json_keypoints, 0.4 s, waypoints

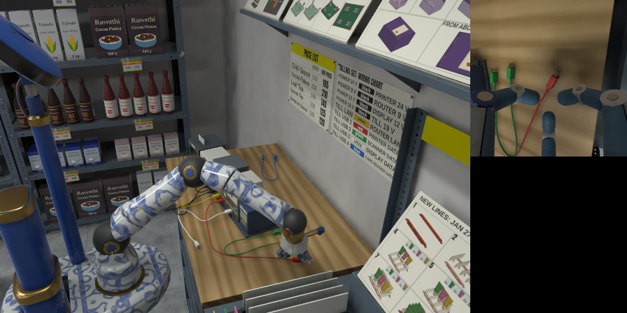R 615 -195 908, 31 36 -88, -56 -68 -47, 27, tips 0 -21 132, 18 11 132, -19 11 133. Base. Camera 32 -994 1790, 37 81 -46, 90 -43 -2
{"arm": {"points": [577.9, -238.0, 1014.1, 627.6, -178.7, 919.4, 601.5, -210.4, 897.3], "thumb": [0.0, -21.2, 132.3], "index": [18.2, 10.8, 132.4], "middle": [-18.6, 11.0, 132.7]}, "base": [0.0, 0.0, 0.000]}

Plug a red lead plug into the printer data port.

{"arm": {"points": [577.8, -238.1, 1013.2, 627.2, -178.5, 918.6, 601.2, -210.1, 896.5], "thumb": [0.0, -20.9, 132.3], "index": [19.0, 10.7, 132.4], "middle": [-18.6, 11.0, 132.6]}, "base": [-0.1, -0.2, 0.000]}
